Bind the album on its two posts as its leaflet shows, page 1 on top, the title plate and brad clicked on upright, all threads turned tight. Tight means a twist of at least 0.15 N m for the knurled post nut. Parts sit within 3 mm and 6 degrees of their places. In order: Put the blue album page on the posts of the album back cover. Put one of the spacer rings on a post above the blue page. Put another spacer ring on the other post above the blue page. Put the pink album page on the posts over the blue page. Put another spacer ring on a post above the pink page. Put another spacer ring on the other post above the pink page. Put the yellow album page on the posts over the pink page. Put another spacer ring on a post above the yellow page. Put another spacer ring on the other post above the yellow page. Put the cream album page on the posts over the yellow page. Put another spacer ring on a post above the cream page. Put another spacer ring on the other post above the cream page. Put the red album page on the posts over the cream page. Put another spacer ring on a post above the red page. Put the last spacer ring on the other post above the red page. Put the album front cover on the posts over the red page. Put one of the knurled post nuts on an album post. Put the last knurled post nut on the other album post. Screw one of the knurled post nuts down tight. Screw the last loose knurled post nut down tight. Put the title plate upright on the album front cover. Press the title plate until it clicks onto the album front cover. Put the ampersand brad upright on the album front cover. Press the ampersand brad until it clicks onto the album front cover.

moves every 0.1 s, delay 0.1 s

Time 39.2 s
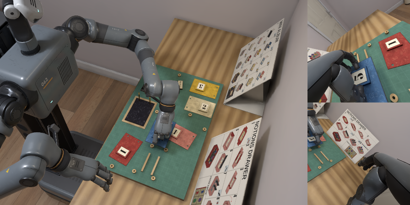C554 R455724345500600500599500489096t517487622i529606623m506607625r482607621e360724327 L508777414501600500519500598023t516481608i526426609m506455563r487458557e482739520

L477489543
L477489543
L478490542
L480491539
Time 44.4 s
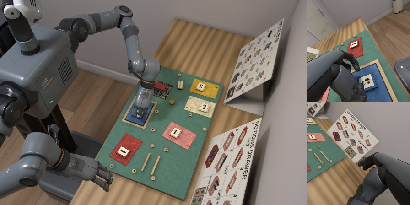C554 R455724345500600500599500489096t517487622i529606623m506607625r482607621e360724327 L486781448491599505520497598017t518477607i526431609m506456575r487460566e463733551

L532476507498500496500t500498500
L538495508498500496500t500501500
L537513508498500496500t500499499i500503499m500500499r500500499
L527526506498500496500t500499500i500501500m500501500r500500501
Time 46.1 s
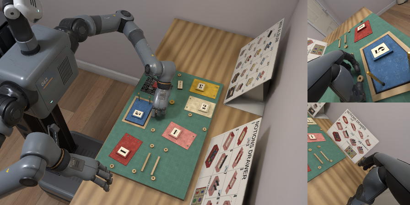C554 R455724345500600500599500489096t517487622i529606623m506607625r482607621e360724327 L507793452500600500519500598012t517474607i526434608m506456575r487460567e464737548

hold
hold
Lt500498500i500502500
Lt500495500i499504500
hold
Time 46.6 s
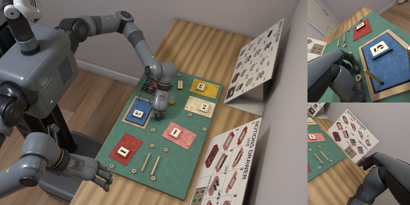C554 R455724345500600500599500489096t517487622i529606623m506607625r482607621e360724327 L507794452500600500519500598011t517473607i526435608m506456575r487460567e464738548

Li499504500
Li499504500
Lt500499500i499504500
Lt500502500i500500499
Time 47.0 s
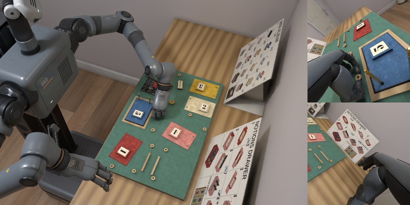C554 R455724345500600500599500489096t517487622i529606623m506607625r482607621e360724327 L507794452500600500519500598005t517469608i525440609m506456575r487460567e464738548

Lt501499499i500501499m500500498r500500498
Li500502499m500500497r500500497
Lt501497499i500504499r500500497
Lt501497499m500500497r500500497
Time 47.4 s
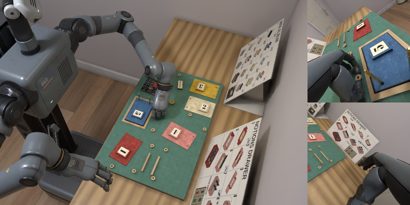C554 R455724345500600500599500489096t517487622i529606623m506607625r482607621e360724327 L507794452500600500519500598005t517469607i525440608m506456573r487460564e464738548

Lt501496499i500504499m500500497r500500497
Lm500500497r500500497
L500499501t500496499m500500497r500500497
L500491501i499504498m500500497
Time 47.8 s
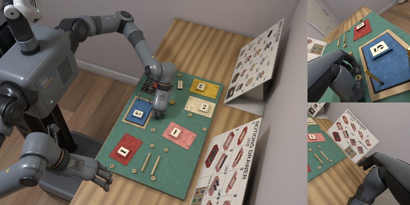C554 R455724345500600500599500489096t517487622i529606623m506607625r482607621e360724327 L507794452500600500519500598004t517469607i525441608m506456569r487460561e464738548

L499482501t501495498m500500497r500499497
L496474504
L492470509m500500497
L488471514i500505498r500499499e493476516
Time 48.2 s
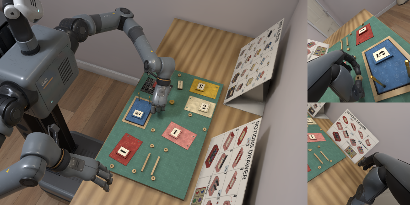C554 R455724344500600500599500489096t517487622i529606623m506607625r482607621e360724327 L506785453500600500519500598003t517469607i525442608m506456566r487459557e464735550

L486474516
L488480514
L491486510
L495493505
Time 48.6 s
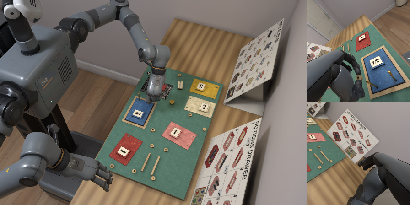C554 R455724345500600500599500489096t517487622i529606623m506607625r482607621e360724327 L500775460501600500519500598003t517469607i525442609m506456564r487458557e460725557

L499498502
hold
hold
L498501504
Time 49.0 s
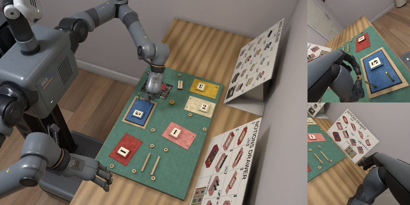C554 R455724345500600500599500489096t517487622i529606623m506607625r482607621e360724327 L500774461500600500519500598003t517468607i525442609m506456564r487458557e458722558

L496503507
L497504507
L498505505
L499506502
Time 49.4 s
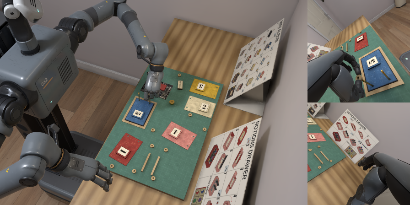C554 R455724345500600500599500489096t517487622i529606623m506607625r482607621e360724327 L499776463500600500519500598003t517469607i525442609m506456564r487458557e457721560

L500506500
L500504500
L500501500
hold
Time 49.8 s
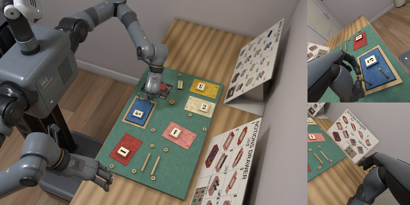C554 R455724345500600500599500489096t517487622i529606623m506607625r482607621e360724327 L498778463500600500519500598003t517469607i525442609m506456564r487458557e456722560

Lt501496499m500499499r500499500
L500501500
L500506500
L500513500
L499520500
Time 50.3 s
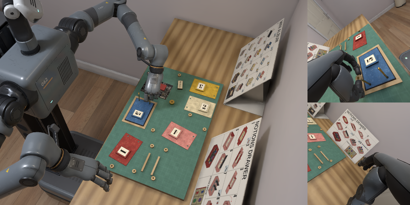C554 R455724345500600500599500489096t517487622i529606623m506607625r482607621e360724327 L498780463500600500519500598004t517469607i525442609m506455563r486457557e456722560

L499523501
L500523501
L500520500
L500515500
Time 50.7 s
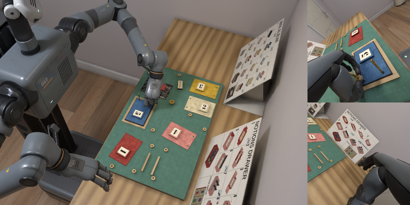C554 R455724345500600500599500489096t517487622i529606623m506607625r482607621e360724327 L498789463500600500519500598004t517469607i525442609m506455563r486457557e456727559

L500511501
hold
hold
Lt501497499
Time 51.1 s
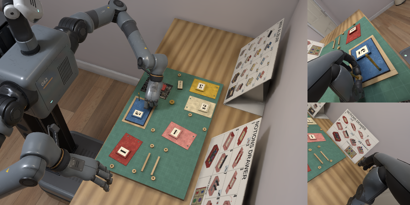C554 R455724345500600500599500489096t517487622i529606623m506607625r482607621e360724327 L498793463500600500519500598004t517469607i525442609m506455563r486457557e455730558

L500501500t501498500i500504498m500501502r500501501
Li500503498
Lt500499500i500501500m500499500r500500501
Lt500500499i500499500m500499499r500499499
Lt500501500i500498500
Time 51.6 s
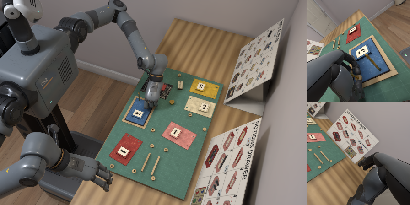C554 R455724345500600500599500489096t517487622i529606623m506607625r482607621e360724327 L498793463500600500519500598004t516469607i525442609m506455564r487458558e455730558

Lt500502500i500498500m500500499
L500500500t500503500i500497500
Lt500506501i500493500m500501501r500501502
Lt501503500i501492500m500502506r500501505
Lt501501500i501493500m500502507r500501505
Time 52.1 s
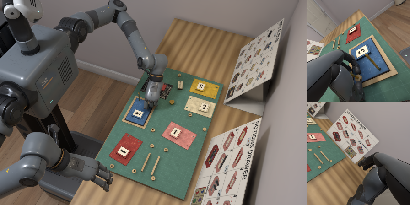C554 R455724345500600500599500489096t517487622i529606623m506607625r482607621e360724327 L498793464500600500519500598009t516472607i525439608m506455563r486457557e455730558

Li500496501m500501507r500501505
L500498500i500500501m500500506r500501505
L500489500i500502501r500501504
L500477499m500499503r500501503
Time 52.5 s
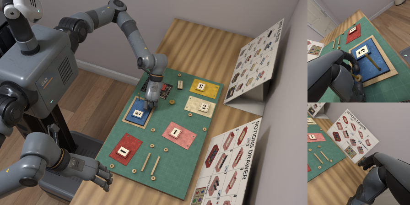C554 R455724345500600500599500489096t517487622i529606623m506607625r482607621e360724327 L498793464500600500519500598014t517474607i526431609m506457572r487459564e455729558

L500465499
L501457498
L502458489
L503467477
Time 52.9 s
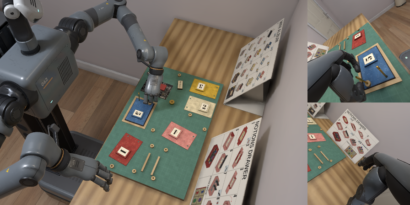C554 R455724345500600500599500489096t517487622i529606623m506607625r482607621e360724327 L499779463500600500519500598013t517474607i526433609m506456575r487460567e456723560

L504490466
L505513458
L505523454
L505525455
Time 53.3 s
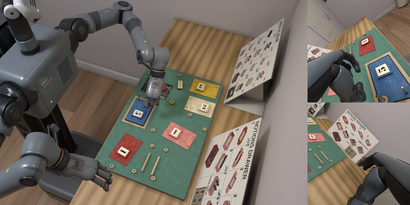C554 R455724345500600500599500489096t517487622i529606623m506607625r482607621e360724327 L500773449500600501519499598013t517474607i526433609m506456575r487460567e465729551

L504525458
L504524462
L503523473
L502521485
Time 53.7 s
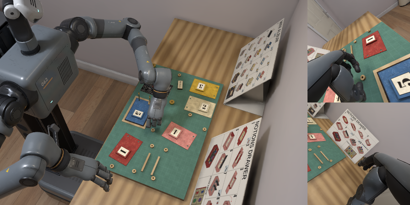C554 R455724344500600500599500489096t517487622i529606623m506607625r482607621e360724327 L502784431499600501519499598013t517474607i526433609m506456575r487460567e474740535

L501513495
hold
hold
hold
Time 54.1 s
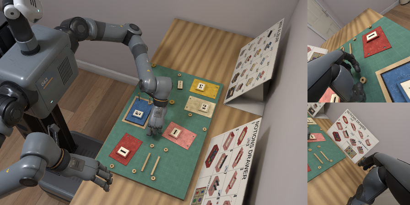C554 R455724345500600500599500489096t517487622i529606623m506607625r482607621e360724327 L503789427500600500519500598013t517474607i526433609m506456575r487460567e474743532

L500506500500501500500
L500512501
L499512501
L499509500
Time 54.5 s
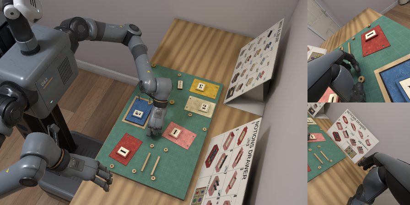C554 R455724344500600500599500489096t517487622i529606623m506607625r482607621e360724327 L503792427500600500520500598013t517474607i526433609m506456575r487460567e474744531

L500505500
L500502500
hold
Lt500498500i500503500
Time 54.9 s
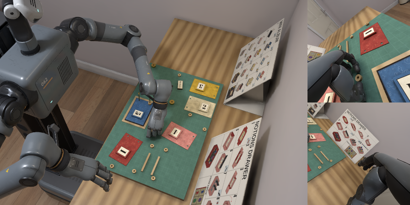C554 R455724345500600500599500489096t517487622i529606623m506607625r482607621e360724327 L503794427500600500520500598013t517474607i526434609m506456575r487460567e473745531

Lt500496500i499505500
hold
Lt500497500i499505500
Lt500498500i499505500
Lt500498500i499505500
